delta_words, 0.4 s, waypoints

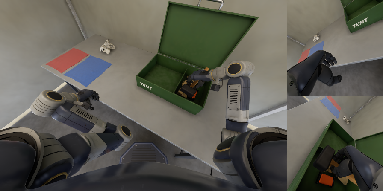R 306 472 374, 11 99 8, -74 3 67, 16, tips 15 35 124, 21 66 125, 4 66 125, -12 66 121, -28 63 110. L -283 488 261, 0 100 0, -15 0 -99, 43, tips 15 -18 124, 21 -76 125, 4 -76 125, -13 -77 121, -28 -79 110. Base. Head 0 57. Camera 648, 0 84 54, 100 0 0

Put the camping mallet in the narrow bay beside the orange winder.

R right 12 down 27 away 8 ccw 8 tipright 1 close 15t499530486i499481494m501490496r501494498 L right 0 tipaway 0 open 1t500499500i500500500m500500500l500501500 B500500500 E501500
